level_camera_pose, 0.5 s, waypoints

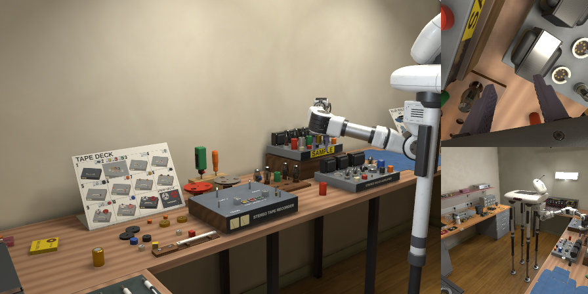R 490 436 1953, 0 100 0, 97 0 -24, 47. Base. Camera 610, -1 21 98, 100 3 0
R622609738500600500597500476047 B500500500

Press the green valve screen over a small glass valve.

R574622736500600500597500476047
